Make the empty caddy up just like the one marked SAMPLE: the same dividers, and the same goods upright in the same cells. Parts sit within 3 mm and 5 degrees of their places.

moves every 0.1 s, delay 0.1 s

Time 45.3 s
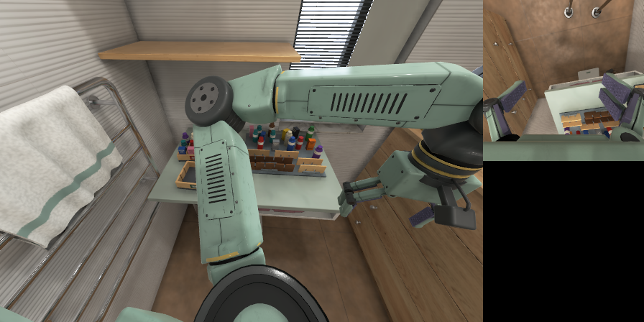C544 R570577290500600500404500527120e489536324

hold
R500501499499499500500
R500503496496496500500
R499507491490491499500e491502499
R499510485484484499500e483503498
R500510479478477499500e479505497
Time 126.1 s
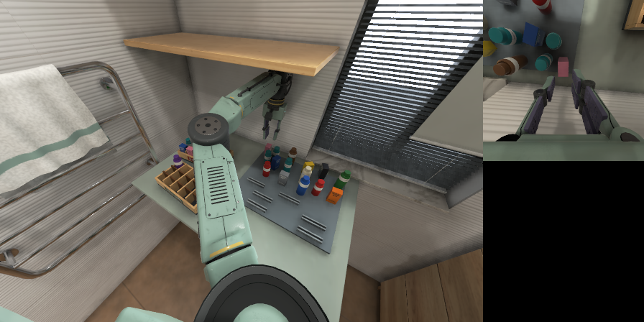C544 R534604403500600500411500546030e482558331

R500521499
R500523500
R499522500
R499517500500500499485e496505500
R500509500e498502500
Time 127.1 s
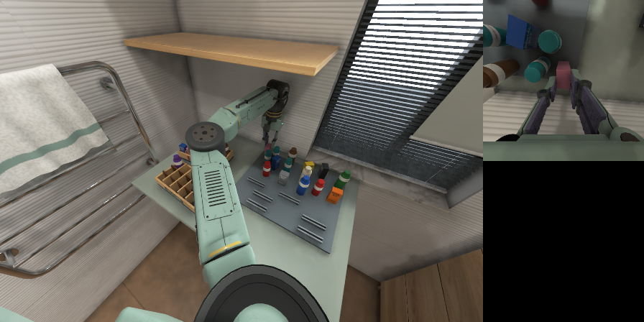C544 R534617402500600500411500546022e479564331

R499476499
R497472498500499500500
R493476497500497501500
R487481494500495501500e491487494
R476485488500491500500e476487488
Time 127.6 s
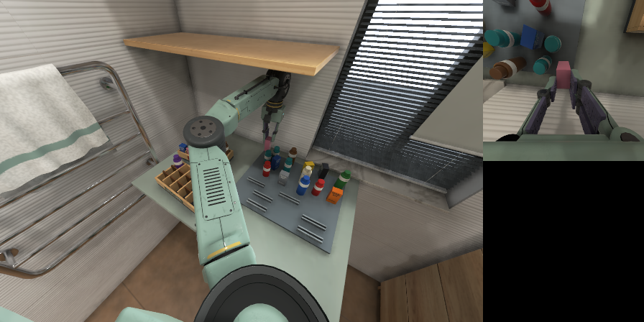C544 R532604401500600500410500543022e477558330

R463488482500486499500
R456491479499483499500
R453494477499482500500
R451496476499481500500e459494473
R451497476499481500500e461493470
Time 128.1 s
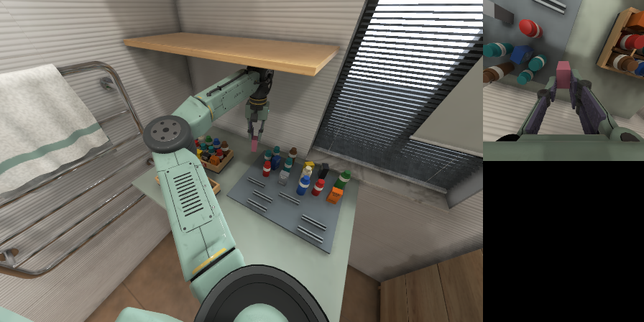C544 R511599391500600501401500517022e455554317

R451497476499481500500e464495469
R451498476499481500500e466497467
R451498476499481500500e469497466
R451498476499481500500e471498465
R452499476499482500500e474498465
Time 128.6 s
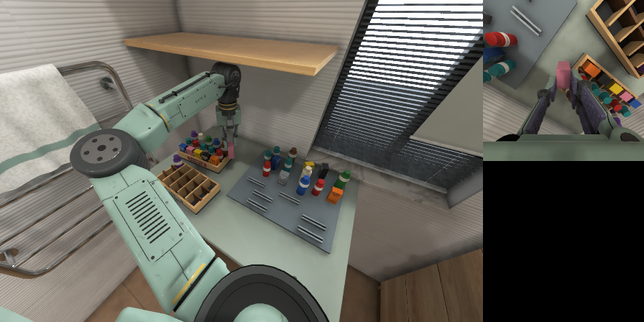C544 R484598378500600501402500481022e437552299

R452500476499482500500e477499466
R453500477499481500500e480499466
R452500477500481500500e482499465
R452501476500482501500e484499465
R453501476499482500500e486500467
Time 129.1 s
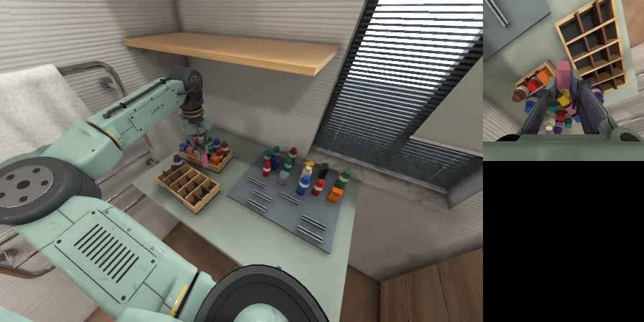C544 R460598366500600500413501451022e427552283

R453502477499482500500e488501468
R452504477500482500500e490501468
R459505480500484500500
R466505483500486501500
R479508490499491501500
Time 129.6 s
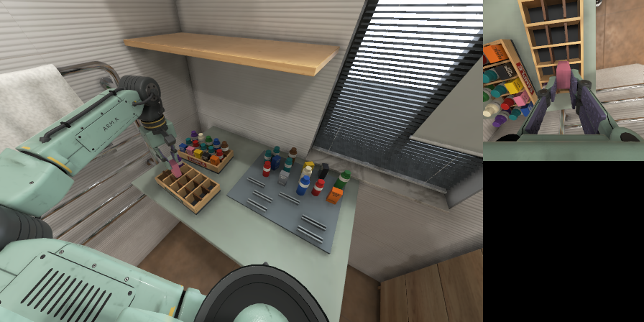C544 R435599354501600500434501425022e421552266

R489510495
R496507498500499500500
hold
R500500500
hold
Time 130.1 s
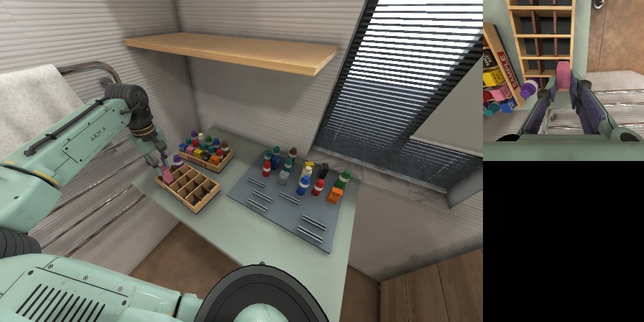C544 R429603351500600500440500420022e419554262

hold
hold
R500507500
R500514501
R500522501
R500525501e498508500
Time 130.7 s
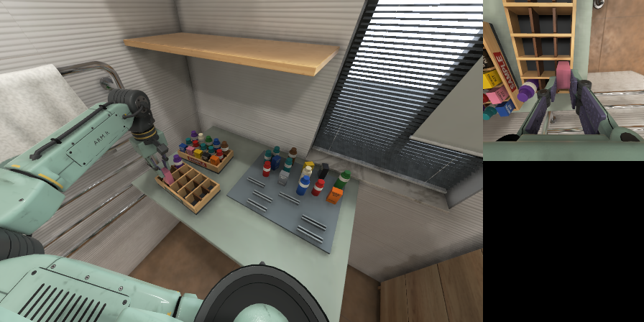C544 R429607351500600500440500420022e419556262

R500523500
R500518499
R500510499
hold
hold
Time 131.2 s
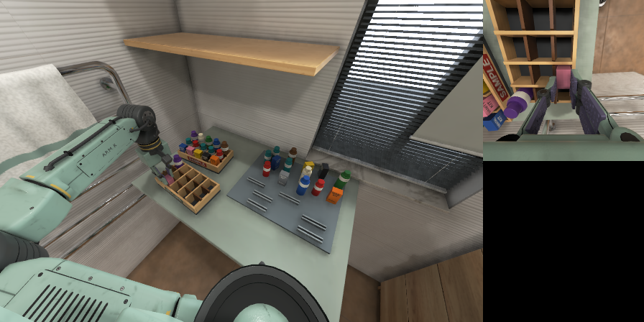C544 R429616351500600500440500420022e418560262

R500500501500500500510
hold
hold
hold
R500496500
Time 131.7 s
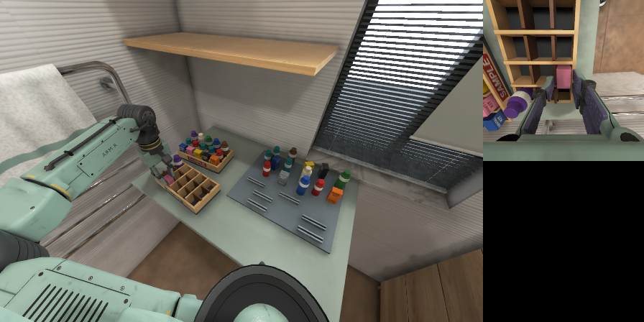C544 R429616351500600500440500420032e418560262

R500489500
R502480500500501500500
R504470500500502500500
R512468502500505500506e505483505
R523475504499510500500e506485509
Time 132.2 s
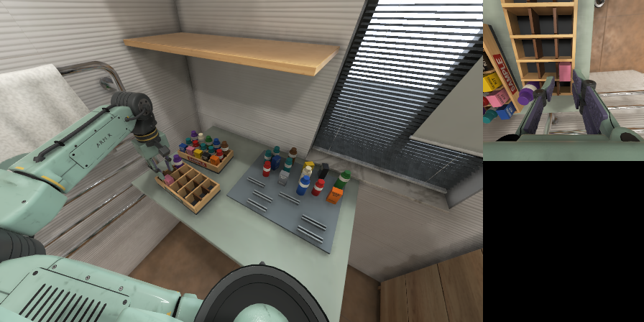C544 R432604352500600500437500422033e419555263

R532486506499515500500e505492513
R538495507500518500500e504498515
R540500507500518500500e504500516
R540502507500518500500e505500518
R541502507500519500500
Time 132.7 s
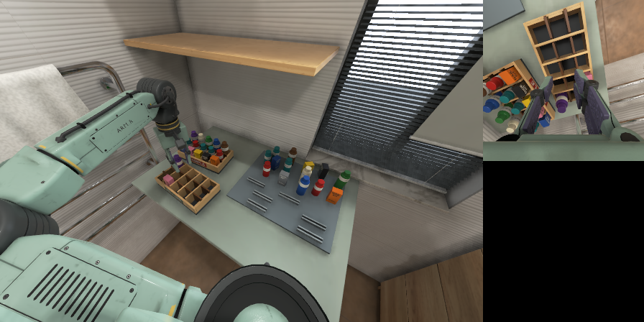C544 R449601355500600500418500443038e421553269

R540502507500519500500
R540502507500518499500
R541502507500518499500e509501523
R541502507500518500500e510499523
R541502507500519500500e512500525
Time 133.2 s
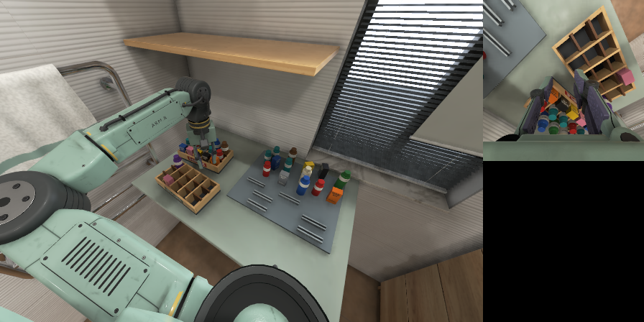C544 R474602359499600500403499478038e426554283

R540502508500519499500e512502525
R540502508500519499500e514502526
R541502507500518500500e516502527
R540502507500518500500e517502526
R540502507500519499500e518502526
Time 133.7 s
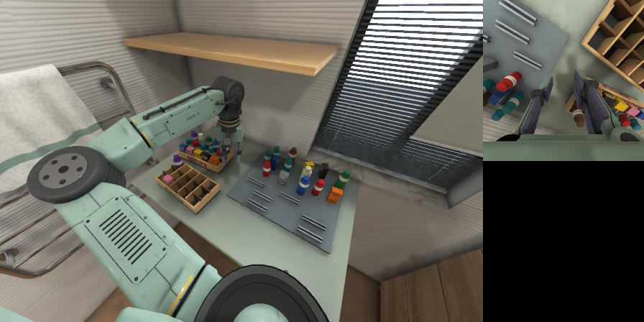C544 R494603362499600500400499509038e433554295

R540502507500518499500
R541502507500518500500
R540502507501518500500
R539502507501518500500e524501523
R538501507500517500500e525501522
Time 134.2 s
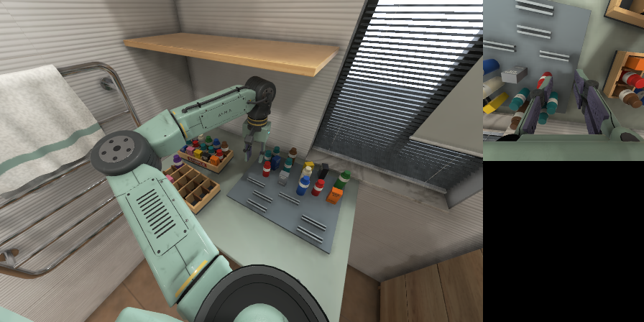C544 R516604366500600500410500543038e444556309

R531501505500514499500e521500517
R522501504500510499500e514501511
R511500502501506500500
R504500500
hold
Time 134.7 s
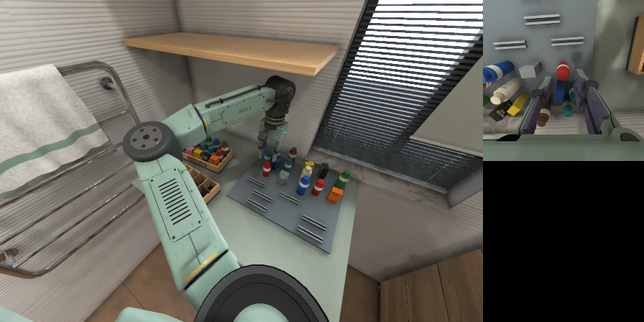C544 R528604368499600500420499560038e454556317

R500500500
hold
R500502501
R500506501
R500511500
R500516500
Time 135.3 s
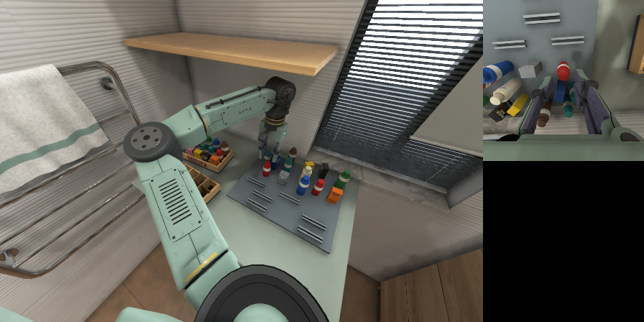C544 R528605368500600500420500560038e454556318

R500517500
R500514500
R500509500500500500478
R500505500
hold
